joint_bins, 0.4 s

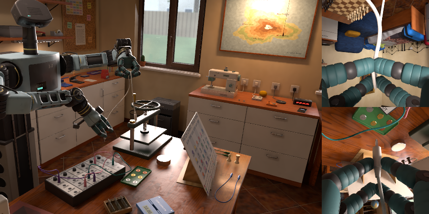R joints 86 53 -98 128 52 -52 -30, 471 -65 1036, 50 41 -76, -50 86 13, 5, tips 18 -8 131, 19 13 131, -19 5 130, -19 -5 130. L joints 96 40 -74 101 -85 49 94, 551 -14 1287, 44 -75 -50, 86 51 0, 0, tips 19 4 110, 19 -7 110, -19 -6 129, -19 7 129. Torso joints 777. Base. Camera 943 -1064 1509, -22 93 -30, 97 25 6

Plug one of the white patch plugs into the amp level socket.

128 128 128 128 128 128 128 0 128 128 128 128 128 128 128 128 128 128 128 128 128 128 128 128 128 128 128 0 128 128 128 128 128 128 128 128 128 128 128 128 128 128 128 128
